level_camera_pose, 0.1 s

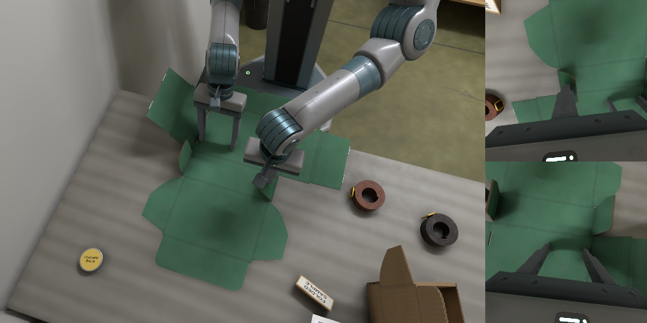R -75 868 426, -10 94 -33, -96 0 29, 84. L 68 822 292, 1 100 0, -96 1 28, 0. Base. Camera 1686, 0 92 38, 100 0 0
R481717357490594467404500529084 L517706323501600500404501528000 B500500500

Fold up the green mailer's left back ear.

R481720357490594467404500529084 L510715325500600500404500528000
